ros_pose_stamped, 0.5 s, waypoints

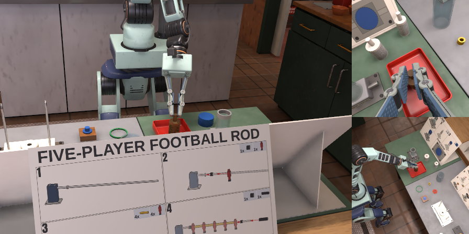R 548 27 100, 67 -15 -72, -22 -97 0, 12. Camera 1568 -290 686, -83 26 -50, 26 96 7
pose: {position: {x: 0.5480, y: 0.0270, z: 0.1002}, orientation: {x: 0.922, y: -0.105, z: 0.371, w: 0.040}}
gripper: {position: 0.0117}

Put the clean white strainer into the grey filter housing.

pose: {position: {x: 0.5480, y: 0.0270, z: 0.1001}, orientation: {x: 0.922, y: -0.105, z: 0.370, w: 0.040}}
gripper: {position: 0.0319}
